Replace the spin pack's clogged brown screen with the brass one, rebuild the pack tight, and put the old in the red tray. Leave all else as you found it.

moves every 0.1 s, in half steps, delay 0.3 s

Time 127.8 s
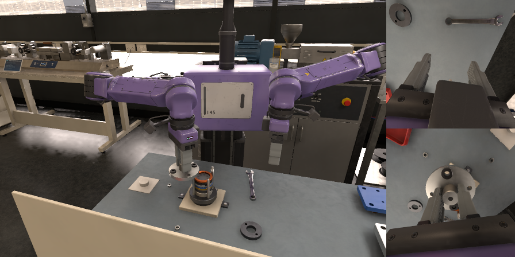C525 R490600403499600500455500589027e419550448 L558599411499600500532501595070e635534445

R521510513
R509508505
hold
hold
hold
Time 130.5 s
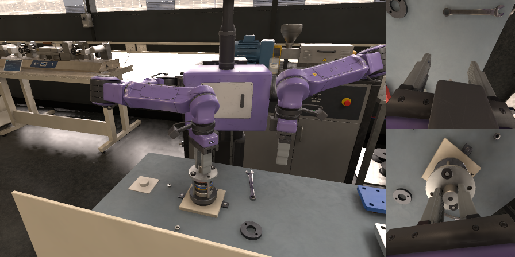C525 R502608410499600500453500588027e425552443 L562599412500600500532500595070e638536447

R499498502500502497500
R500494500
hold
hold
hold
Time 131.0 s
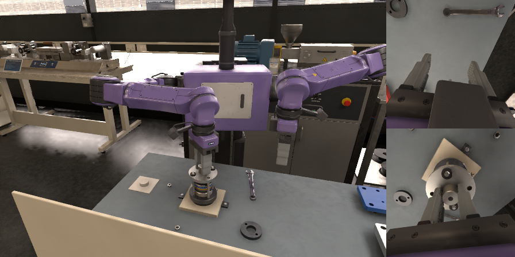C525 R502609410500600500455499589027e425552443 L562599411500600500532500595070e638536447

R500504500
R500508500
R500510500
hold
hold
hold
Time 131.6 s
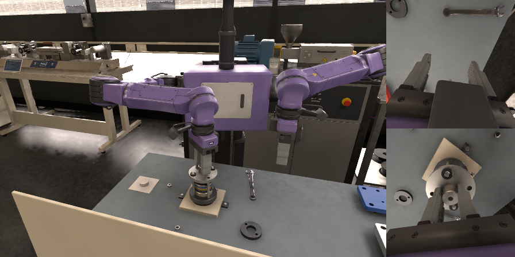C525 R502609410500600500455500590027e425553443 L562599411500600500532500595070e638536447

R500502500500498500512
hold
hold
hold
R500498503
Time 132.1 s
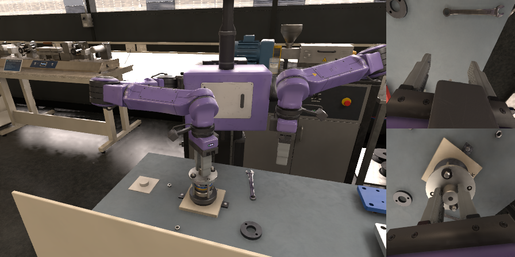C525 R502610410500600500455500589039e425553443 L562599412500600500532500595070e638536447

R500482503
R498466499
R489452485500502500500
R478450465500506500500
R457462436500508500500e495494506
R438480409500512500500e492508503
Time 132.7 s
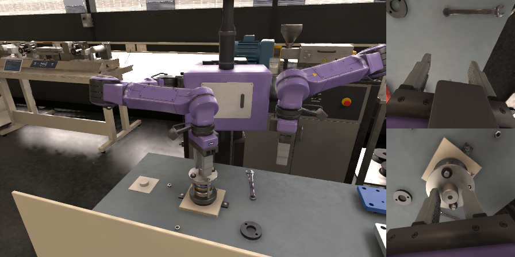C525 R502608410500600500455500589039e425551443 L562599411500600500532500595070e638536447

R426500390500514500500e494522498
R420520385500514500500e499530492
R426550393499514502500
R437578411499514502500
R457602439499512502500
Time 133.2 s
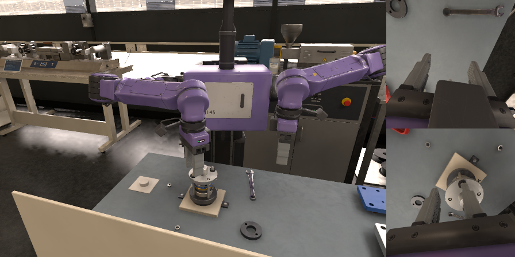C525 R494602398501600500460500592039e424551444 L562599412500600500532500595070e638535447

R475610465499510502500e499558492
R489598485
R497574495
R500546500498502499500
hold
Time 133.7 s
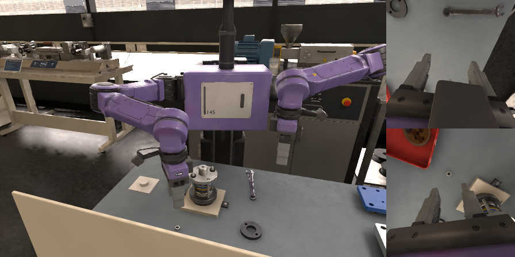C525 R482618381500600501468499595039e425561441 L562599411500600500532500595070e638535447

hold
hold
hold
R500510500500500500485
R502522501500498500500
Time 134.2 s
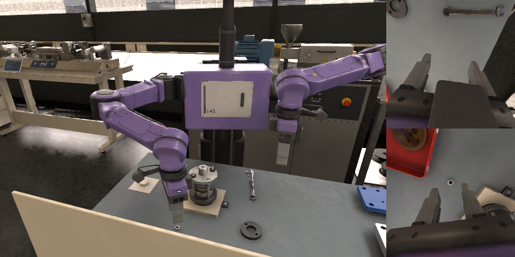C525 R482626381500600500470500595039e424564441 L562599412500600500532500595070e638535447

R502538501500496500500
R502544501500494500500
R500546500
R500542500
R500538500
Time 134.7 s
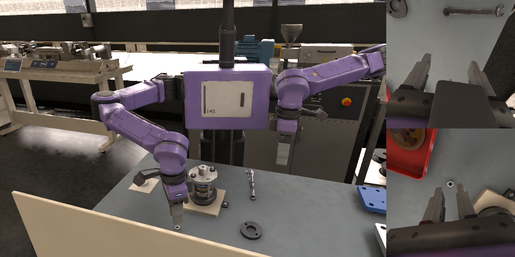C525 R482630381500600500468500595024e425566441 L562599412500600500532500595070e638535447

R502532501
R500522500e504518498
Le500500500
hold
R500502500
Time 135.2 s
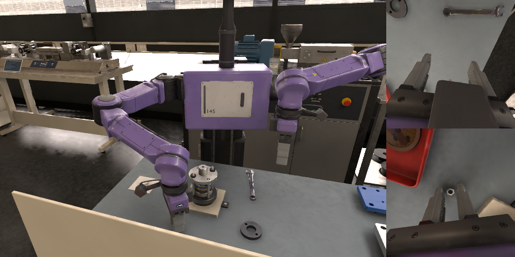C525 R483637381500600500467500594024e425569441 L562599411500600500532500595070e638535447

L500498500
hold
hold
R500500500499500502476
hold
hold
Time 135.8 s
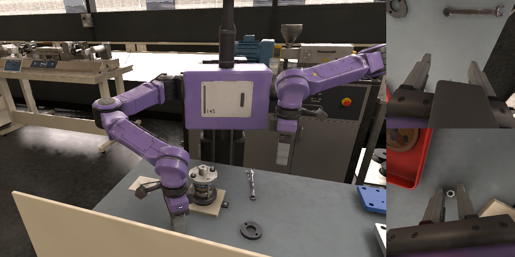C525 R483638381501600500467500594024e425571441 L562599412500600500532500595070e638535447

hold
R500498500
R500484500500498500500
R500466500500492500500
R500436500500474500500
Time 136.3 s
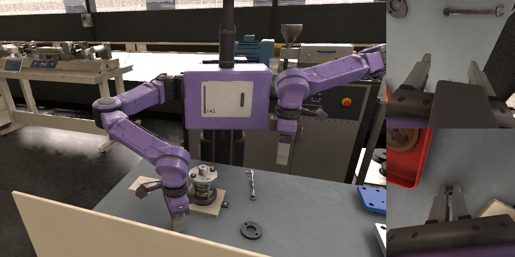C525 R483638381500600500467500594012e425571441 L562599412500600500532500595070e638535447

R502410501500454500500
R502384501501434498500
R503372505501418498500
R511370515502404501500e502458501
R520382528502392501500e502470501
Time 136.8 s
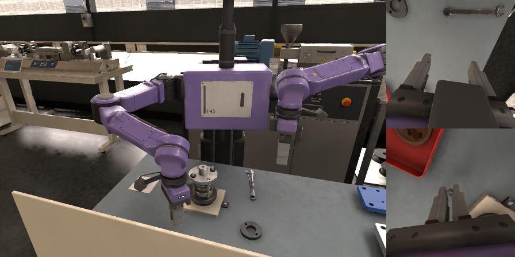C525 R483628381500600499453501588012e425567441 L562599411500600500532500595070e638535447

R531408537500376503500e503486500
R534436543500364500500e507498495
R537462546500356500500e503516497
R542478549501352498500e505524494
R545488555500352500500e507534492
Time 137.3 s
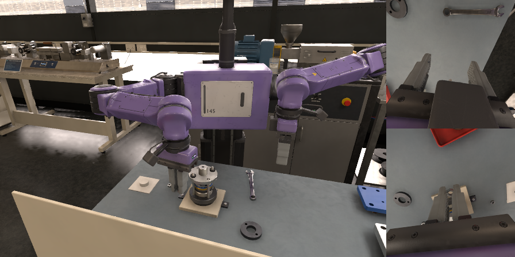C525 R486605385500600500407500538012e424560442 L562599412500600500532500595070e638535447

R550494559500352500500e512536489
R551498563500352500500e515536489
R553500564500352500500e523540486
R554500566500352500500e527542484
R554500566500352500500e530544484
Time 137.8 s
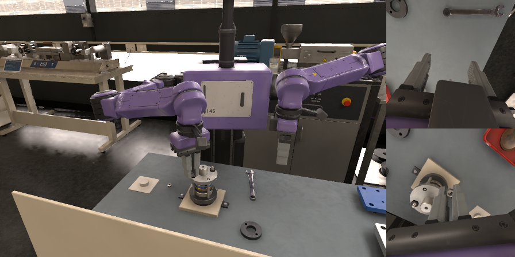C525 R495601396500600499424500435012e426566440 L562599412500600500532500595070e638535447

R553500564500354500500e533540483
R550500562502358501500e534544485
R540508551502376501500
R531518537500400500500
R519528521501434498500
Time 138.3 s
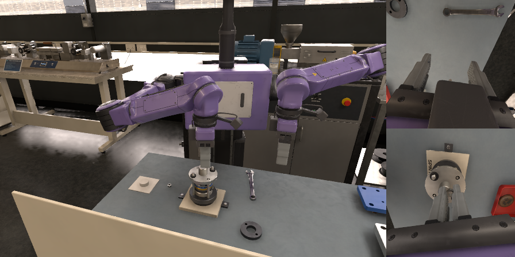C525 R505601408500600499505499400012e430572438 L562599411500600500532500595070e638535447

R509530511501462498500
R502522504
hold
hold
hold
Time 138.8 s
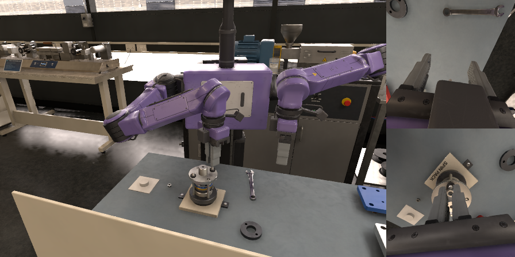C525 R510605414500600500558500418012e435581437 L562599411500600500532500595070e638535447

hold
R500504500
R500506500
R500508500
R500508500
R500510500
R500510500
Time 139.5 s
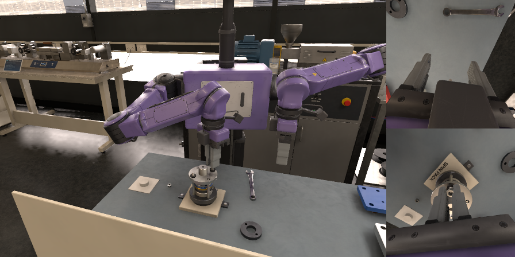C525 R510607414500600500559500419012e435583437 L562599412500600500532500595070e638535447

hold
R502506501500500500500
R502502501
hold
hold
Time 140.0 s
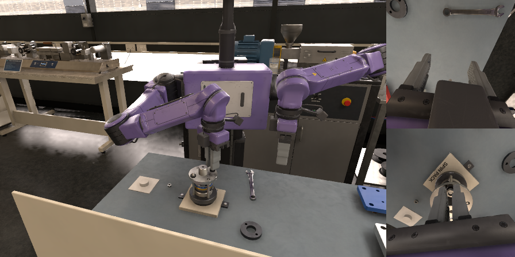C525 R510608414500600500558500419012e435584437 L562599412500600500532500595070e638535447

R502502501500550500500
R502502501500600500500e486466498
R502502501500644500500
R502502501500658500500e483442498
R500502503500664500500
R500502503500666500500e482438503
R500502503502666501500
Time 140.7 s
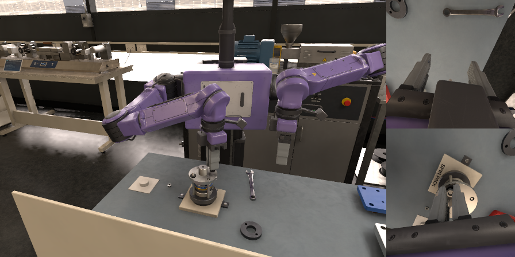C525 R510608414500600500523500403012e434580437 L562599412500600500532500595070e638535447

R500502503503666500500e489442504
R500502503503666500500
R500502503500666500500e495440506
R500502503500666500500
R502500501500664500500e499440507
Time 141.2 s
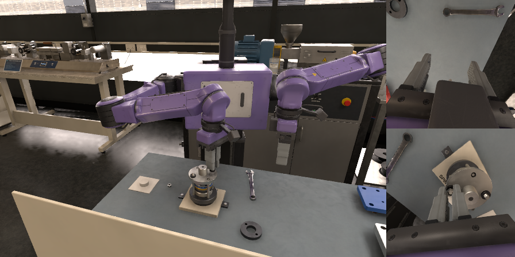C525 R510608414500600500417500445012e430565438 L562599412500600500532500595070e638535447

R502500501500664500500
R502500501502666501500e503442508
R502500501501666498500
R502500501501666498500e508442512
R502500501500664500500
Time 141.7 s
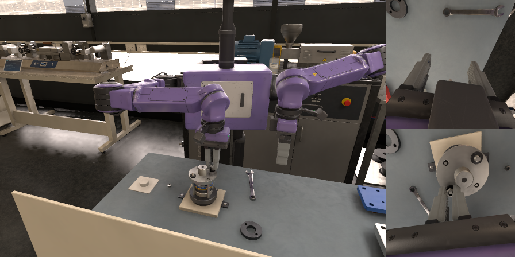C525 R510608414500600499414500551012e430553439 L562599411500600500532500595070e638535447

R502500501500664500500e512442513
R502500501500664500500
R502500501500666500500e517442517
R502500501501666498500
R502500501501666498500e523440520
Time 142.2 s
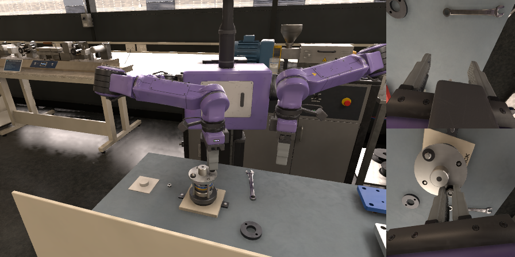C525 R510608414500600499508501600012e432541442 L562599412500600500532500595070e638535447

R502500501501664498500
R502500501500664500500e530438523
R502500501500664500500
R502500501500664500500e539438528
R502500501500666500500
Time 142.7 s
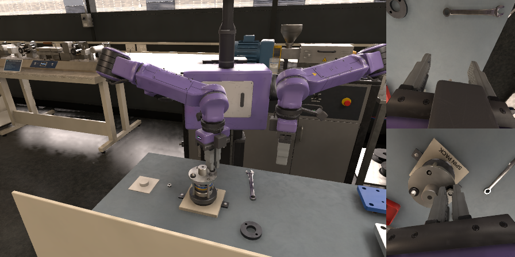C525 R510609414500600500589500546012e435531445 L562599411500600500532500595070e638535447

R502500501500666500500e549438535
R502500501500666500500
R502500501500656500500e555444537
R500498500500614500500
R500498500500566500500
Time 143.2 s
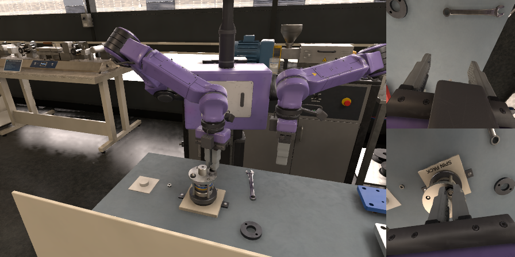C525 R510609414500600500580500440012e443518451 L562599411500600500532500595070e638535447

hold
hold
hold
hold
R500498500500500500510
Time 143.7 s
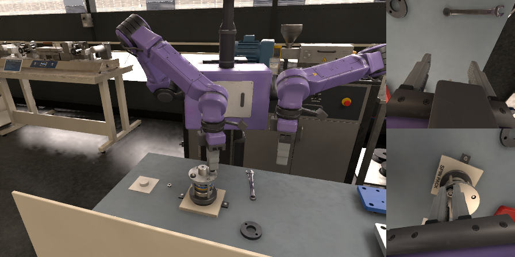C525 R510609414500600500520500402012e451511456 L563599411500600500532500595070e638535447

R500498500500500500507
hold
hold
R502494501500472500500
R502480501500426500500e465522488
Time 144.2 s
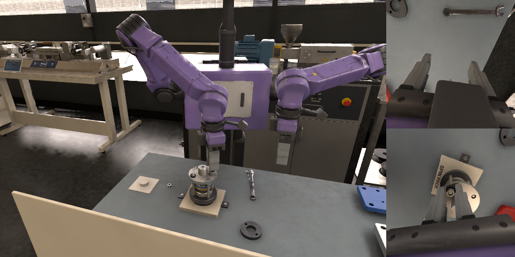C525 R510608414500600500520500402019e451511456 L562599412500600500532500595070e638535447

R502472501500380500500e446538480
R499472502500352500500e437552472
R497482500500342500500e442558469
R498490499500340500500e449562467
R500498500500340500500e458564466
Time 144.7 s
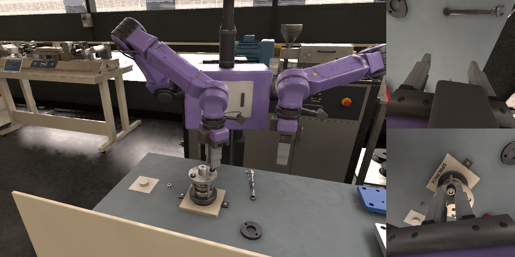C525 R510605414500600500556500417019e447513455 L563599412500600500532500595070e638535447

R500500500500342500500
R500500500500342500500e468564470
R500500500500342500500
R500500500500340500500e474566472
R500500500500340500500
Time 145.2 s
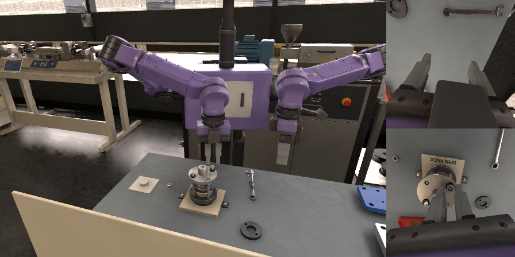C525 R510604414500600500599500510019e437525449 L562599411500600500532500595070e638535447

R500500500500340500500e481566476
R500500500500340500500
R500502500500340500500e486568480
R500500500500342500500
R500500500500342500500e490564484
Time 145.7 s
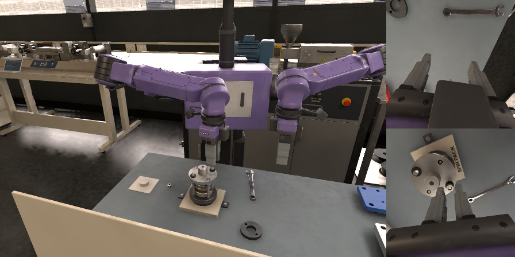C525 R510604414500600500527500596019e432540443 L562599411500600500532500595070e638535447

R500500500500342500500
R500500500500340500500e497566485
R500502500500340500500
R500500500500340500500
R500500500498340499500e504564490
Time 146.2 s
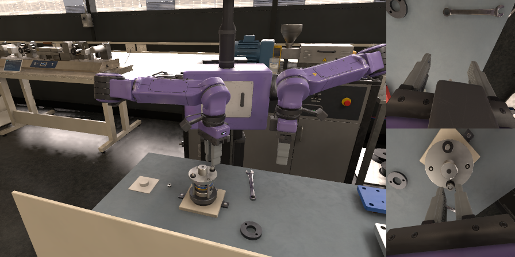C525 R510604414500600500436500577019e430549440 L562599411500600500532500595070e638535447

R500500500498340499500
R500502503500340500500e507570492
R500502500500340500500
R500500500500340500500
R500502500500342500500e514564496
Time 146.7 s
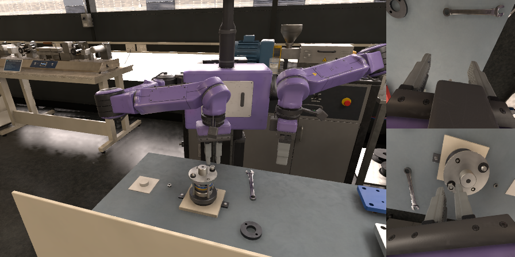C525 R510604414500600500405500469019e431564437 L562599412500600500532500595070e638535447

R500506500500342500500
R500516500500354500500e510556501
R500528500500378500500e510552504
R500530500500416500500e506544505
R500522500500452500500
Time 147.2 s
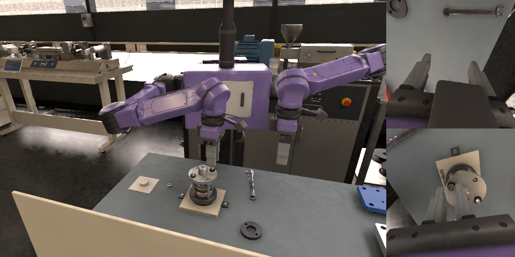C525 R510604414500600500472500404019e433574436 L562599412500600500532500595070e638535447

hold
hold
hold
hold
R502500501500500500481
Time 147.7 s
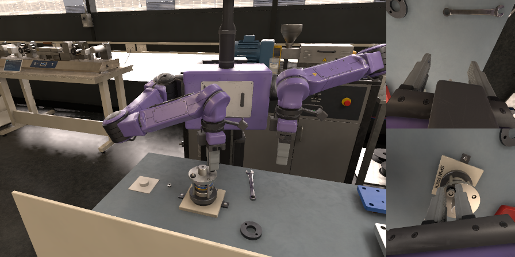C525 R510608414500600500520500402019e434582437 L562599411500600500532500595070e638535447

hold
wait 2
R500500503500508500500
R500500503500550500500
R500500503500598500500e487462499
R500500503500640500500
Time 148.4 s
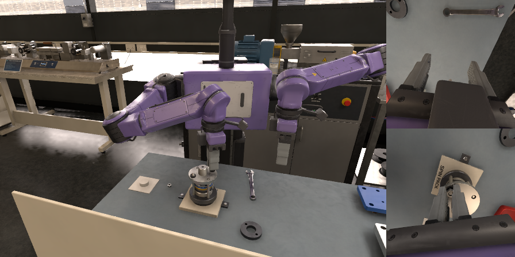C525 R510609414500600500520500402012e434582437 L562599411500600500532500595070e638535447

R500500503500658500500e480440501
R500500503500666500500
R500500503502666501500e485438503
R500500503503668500500
R500500503501668498500e489440506
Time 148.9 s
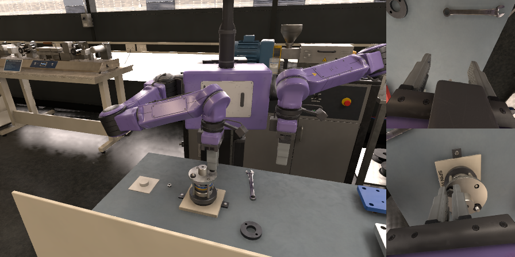C525 R510609414500600499461500408012e432575437 L562599411500600500532500595070e638535447

R502500504500668500500
R502500504500668500500e496438507
R502500504502668501500
R502500504501668498500e499444510
R502500504501668498500
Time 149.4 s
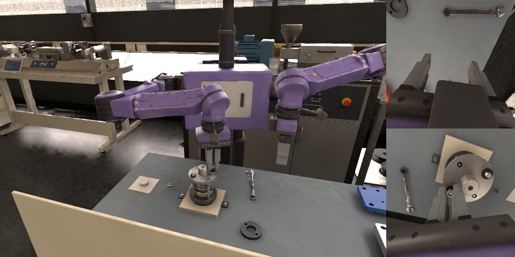C525 R510609414500600499400500507012e430560438 L562599411500600500532500595070e638535447

R502500504501666498500e504446511
R503500503501666498500
R503500503501666498500e509440514
R503500503501668498500e514438515
R503500503501668498500
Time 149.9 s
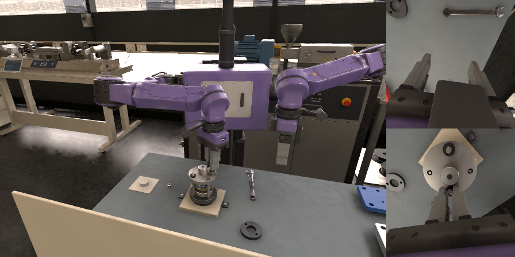C525 R510609414500600499453501588012e430550440 L562599411500600500532500595070e638535447

R503500503500668500500e520438517
R503500503501668498500
R503500503500668500500e525438519
R502500501501668498500
R502500501501668498500e532438525
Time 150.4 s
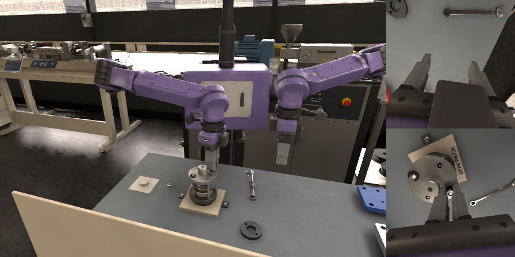C525 R510609414500600500558500581012e432538443 L562599412500600500532500595070e638535447

R502500501501666498500
R502500501500666500500e543436530
R502500501500666500500
R502500501500666500500e552436535
R502500501500658500500
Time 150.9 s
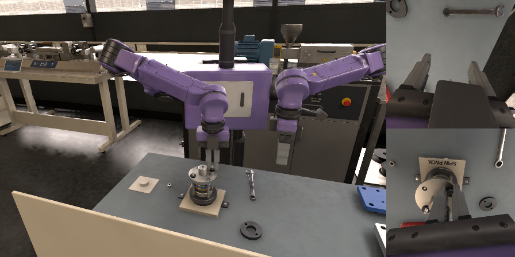C525 R510609414500600500598500482012e438526447 L562599412500600500532500595070e638535447

R500500500500616500500
R500500500500568500500
hold
hold
hold
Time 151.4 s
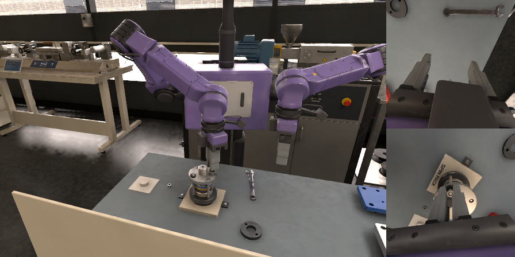C525 R510609414500600500526500403012e449513455 L562599411500600500532500595070e638535447

hold
R500500503500498500510
R500500503500498500507
hold
R500498500500500500500
